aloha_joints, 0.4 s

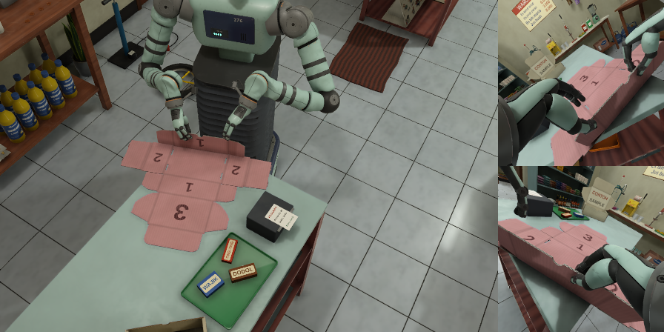R joints 20 21 -25 125 46 -93 73, 437 -68 866, 3 41 -91, 99 8 7, 0, tips 13 33 104, 18 42 105, 4 42 105. L joints 34 39 -38 136 49 -99 89, 421 81 911, 14 -23 -96, -96 20 -19, 40, tips 13 -13 104, 18 -66 105, 3 -65 105. Torso joints 237. Base. Camera 1463 382 2180, -58 -13 -80, -23 97 2
[0.586, 0.687, -0.671, 2.366, 0.861, -1.730, 1.550, 0.49, 0.013, -0.013, 0.104, 0.018, -0.066, 0.105, 0.003, -0.065, 0.105, 0.344, 0.362, -0.429, 2.188, 0.809, -1.625, 1.282, 0.00, 0.013, 0.033, 0.104, 0.018, 0.042, 0.105, 0.004, 0.042, 0.105, 0.237, 0.000, 0.000, 0.000]

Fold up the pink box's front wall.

[0.540, 0.825, -0.657, 2.415, 0.830, -1.607, 1.379, 0.50, 0.013, -0.013, 0.104, 0.018, -0.066, 0.105, 0.003, -0.065, 0.105, 0.341, 0.359, -0.437, 2.171, 0.796, -1.609, 1.274, 0.00, 0.017, 0.066, 0.084, 0.016, 0.021, 0.092, 0.004, 0.031, 0.099, 0.237, 0.000, 0.000, 0.000]
